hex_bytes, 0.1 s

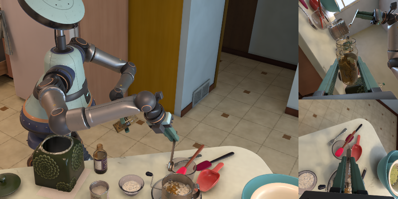R 115 758 1035, 47 83 30, 86 -35 -38, 10. L -74 861 1254, 24 9 -97, -33 -93 -16, 44. Camera 982, 2 50 86, 100 -4 0

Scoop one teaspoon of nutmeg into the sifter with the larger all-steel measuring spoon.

8817A885C87C7427E9FFF800800800800800800928
